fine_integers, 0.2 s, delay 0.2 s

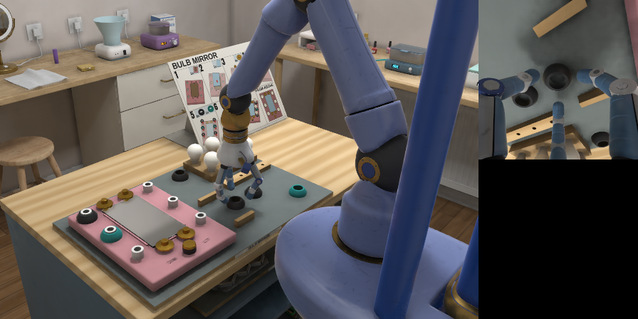R 429 -13 49, -1 0 -100, 86 51 -1, 56, tips 0 -36 146, 31 18 146, -31 18 146. Base. Camera -315 753 696, 61 -64 -46, -72 -69 1
42888,-1259,4921,-15508,-27221,54,5626,0,-3614,14641,3142,1835,14643,-3095,1812,14625,0,0,0

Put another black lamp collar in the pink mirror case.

42950,-1301,3934,-15543,-27235,47,5379,0,-3414,14641,2942,1736,14643,-2895,1713,14625,7,7,0
